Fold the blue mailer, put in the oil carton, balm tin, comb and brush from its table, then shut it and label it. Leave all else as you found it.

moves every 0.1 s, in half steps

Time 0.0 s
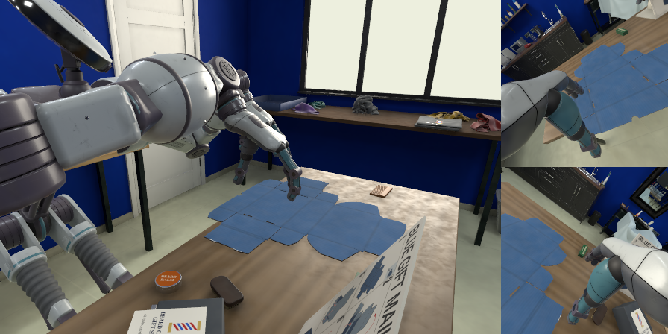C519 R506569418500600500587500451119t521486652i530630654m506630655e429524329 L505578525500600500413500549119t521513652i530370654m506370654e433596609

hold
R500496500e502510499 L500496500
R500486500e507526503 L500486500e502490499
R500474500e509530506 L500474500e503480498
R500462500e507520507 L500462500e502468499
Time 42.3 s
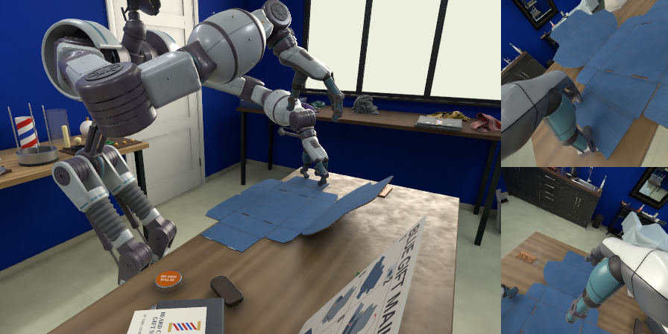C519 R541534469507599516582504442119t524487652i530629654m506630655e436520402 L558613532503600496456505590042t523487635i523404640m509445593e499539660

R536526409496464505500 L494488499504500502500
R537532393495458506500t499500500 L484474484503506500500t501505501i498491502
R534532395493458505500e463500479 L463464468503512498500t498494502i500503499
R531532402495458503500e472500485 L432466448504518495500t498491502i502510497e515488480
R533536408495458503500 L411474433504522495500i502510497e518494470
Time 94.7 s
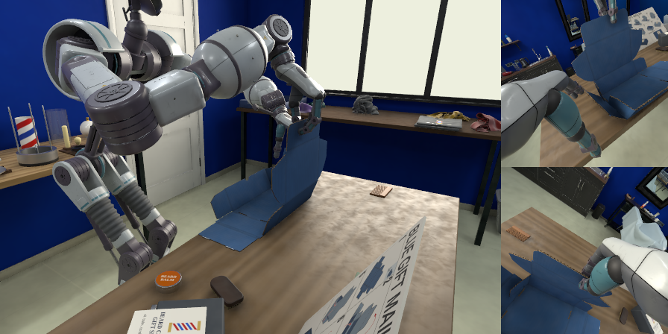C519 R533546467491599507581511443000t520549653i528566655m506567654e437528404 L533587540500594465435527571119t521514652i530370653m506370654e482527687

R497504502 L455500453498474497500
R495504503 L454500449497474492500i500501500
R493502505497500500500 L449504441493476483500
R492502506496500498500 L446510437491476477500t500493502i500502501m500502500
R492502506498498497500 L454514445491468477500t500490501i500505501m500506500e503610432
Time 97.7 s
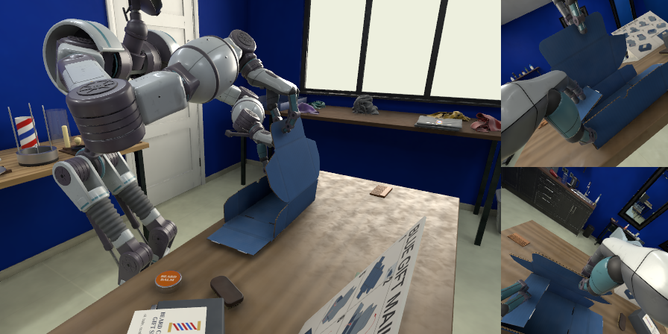C519 R521547474513599492583484446000t520548653i527566655m506567654e430527399 L521593508527587459442548566078t521489654i529391655m506390654e491552664

R471512521491500487500e496504498 L503514498516520506500t500501500
R480508517493500490500 L506512501519524506500i500501500
R491506509 L508512504525530512500e536430489
L509508506528534515500t500504500i500497500m500500501e536430482
L511508505526538513500t500497500i500502500m500503500e539424475
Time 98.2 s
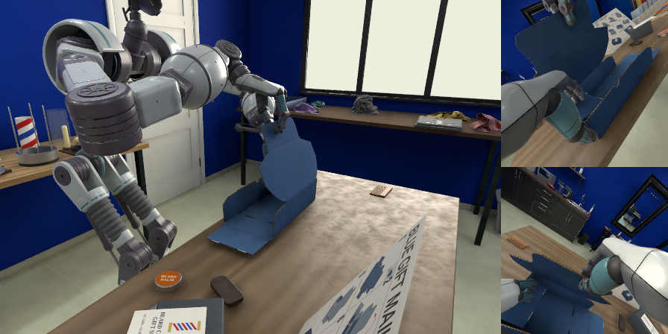C519 R516548477521597486581475448000t520548654i527566655m506567654e430527399 L522596509512595473459530586080t521490654i530392655m506388654e499536661

R503500498 L518506502523540508500t500491500i500506500m500506500
R506500498502500503500 L520502501516532506500t500489500i500507500
R504500499 L513502501509516506500t500496500i500502500m500503501
L503502500t500498500i500501500m500504501
Lm500503500
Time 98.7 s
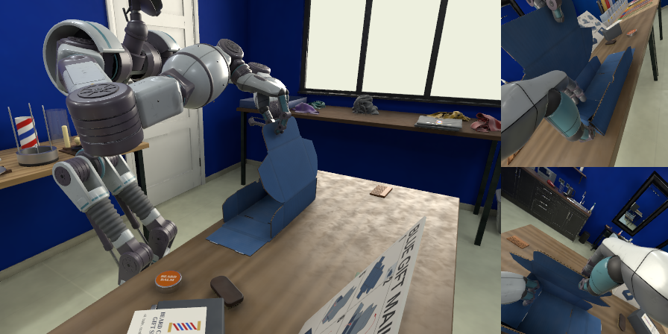C519 R517549477519597487582477447000t520548654i527566655m506567654e430528399 L524597510503598482479518596069t521483654i530397655m506391655e506523656

hold
L500500500500500500500
Lt501501500i500499500
R502500499 L507502500506512501500t501502500m500502500
R502498496 L516504498512526504500t501500499i500500499m500504500
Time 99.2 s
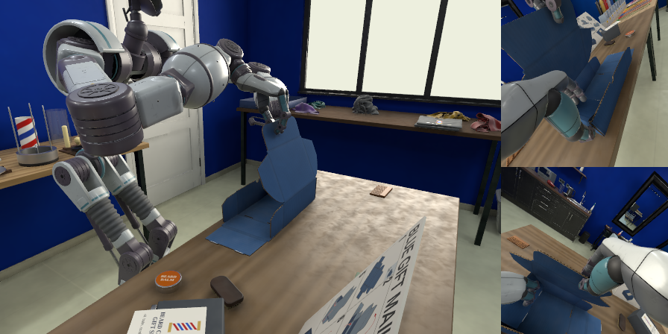C519 R517548477519597487582477447000t520548654i527566655m506567654e430528399 L524596510503598483482517597069t521484654i530397655m506393654e507521655

R505498494502500503500 L524504496514536502500t500504500i500499500
R507496493503500505500 L526504492510542500500t500506500i500497500m499500501
R508496494503500505500 L524506493507540500500e510532466
R505498497 L514504495506524501500e503536480
L504504499m499500500e501514492
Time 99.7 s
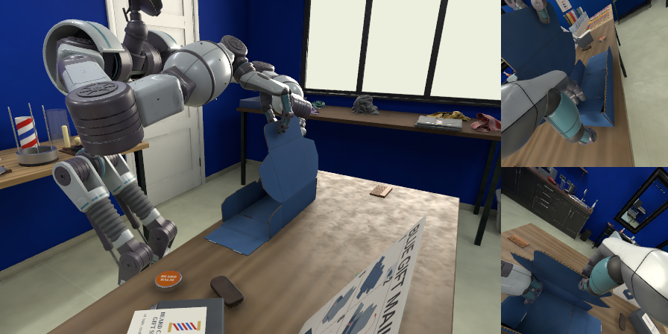C519 R518548476517598490582480447000t520548654i527566655m506566654e430527399 L530597509498600490514510599076t521490654i530394655m506393655e510521647

hold
hold
R503498498501500502500 L510502498503516500500
R507496495503500505500 L517504496504530499500
R507496495 L511504495503522500500m500502500
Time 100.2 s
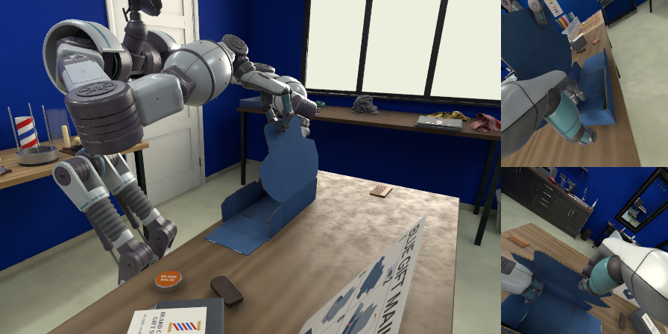C519 R519547476515598490582482446000t521548654i527566655m506566654e430527399 L531597508498600492525508596077t522491654i530394655m506392655e511523644

L503504498503508500500
hold
R498500501
R502500499t504527489m500496498 L502502499502502499500i500501500m500501500
R507498493501500504500 L507508493508518497500t500496500i500505500m500501500
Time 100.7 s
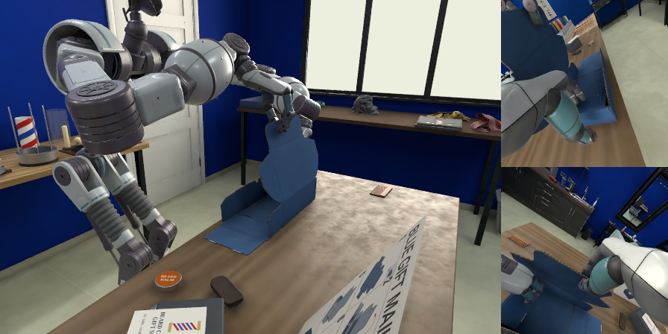C519 R519547476515598491583483446000t520548654i527566655m506566654e430527399 L532597508498600493530508595077t522491654i530394655m506393654e512524642

R514496488503500508500 L512512489514532492500t500493500i500508500m501500500e520492442
R517496486507500510500 L512516486519540492500t500490500i500505500m500500501e523488428
R517498486507502510500 L512516486519538492500t500491500i500500499m500501500e520490427
R518498487506502508500 L508518490516524491500t500491500i500499500m499500500
R516498489506500508500 L501518494513508491500t500501499i500502500m500501499
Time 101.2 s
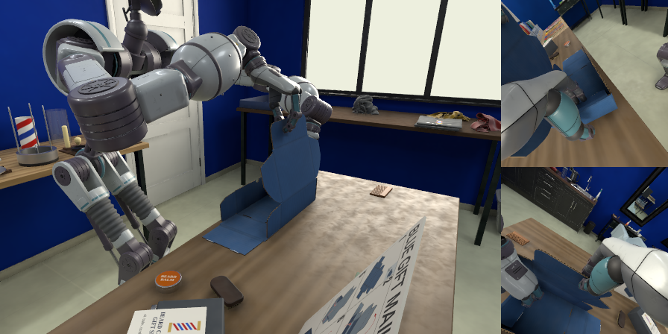C519 R523546472507600495583491444000t520548654i527566655m505567654e431525400 L535600506505600505556493582064t522480654i530398654m506393655e516522627

R518498490506500508500 L496524498514502492500t500500499i500506500m500502499
R518498487506502508500 L498524497514500492500t500499499i500508500m500504500
R520498486506502508500 L500520497513500494500t500497500
R516498489506500508500 L500518497510500493500t500497500i500505500m500503500
R510500493503500505500 L499512498507500495500t500497500i500504500m500503500
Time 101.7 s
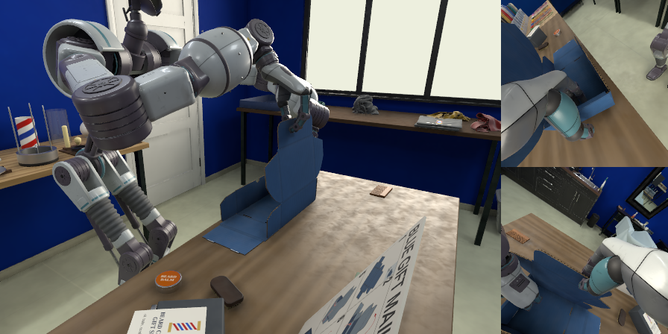C519 R527545470499600501582501443000t520548654i527566655m505567654e433525401 L535606506511598516556481581056t522478653i530404654m506397654e518520621

Lt500497500i500504500m500503500
L501502502t500497500i500504500
Lt500497500i500504500m500502500
Lt500497500i500504500m500502500
Lt500497500i500504500m500503500
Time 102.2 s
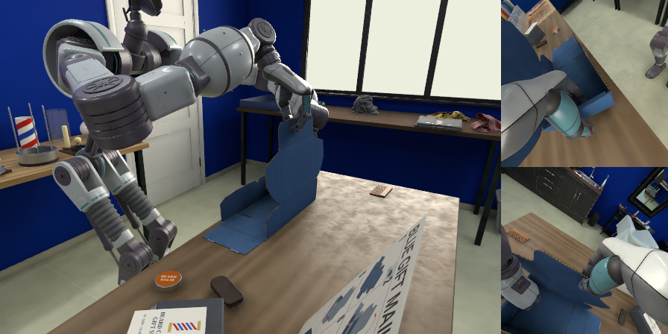C519 R528545469499600501582502443000t520548654i527566655m505567654e433525401 L535606506512598517556479580049t522474653i530408655m506401654e518520620

Lt500497500i500504500m500503500
Li500505500m500503500
Lt500497500m500503500
Li500505499
Lt500497500i500506499m500502500
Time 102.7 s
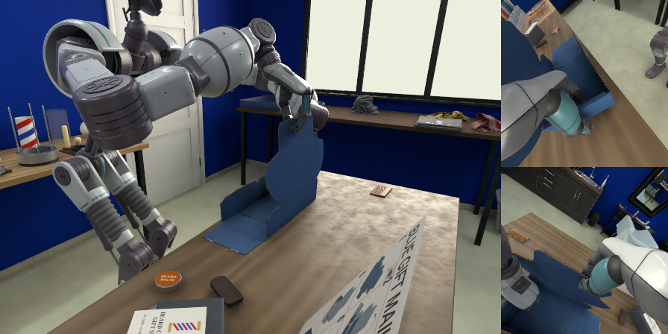C519 R528545469499600501582502443000t520548654i527566655m505567654e433525401 L535606506512598517556479580041t522470653i530410655m506405654e518520620

Lm500502500
Lt500498500m500502500
Lt500498499i500505499m500502500
Lt500498499i500506499m500502500
Lt499498500
hold
Lm500501500
Lt500498500i500505500m500501500
Li500506500m500502500
Li500506499
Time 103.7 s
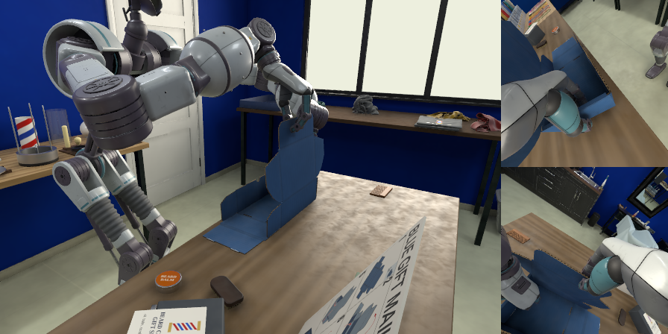C519 R528545470499600501582502443000t520549654i527566655m505567654e433525401 L535606506512598517556479580033t522465653i530414655m506410654e518520620

Li500506499
Rt503527489
hold
hold
hold
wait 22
